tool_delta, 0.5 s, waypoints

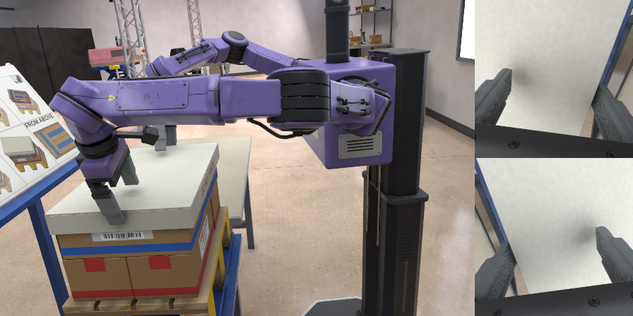R -223 280 974, -3 93 -36, -7 -36 -93, 94. L -247 280 651, 3 94 35, -7 35 -93, 94. Base. Camera 565, -3 32 95, 100 9 0

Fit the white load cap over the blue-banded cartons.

R502493486496500500500 L500506487504500501500 B500500500
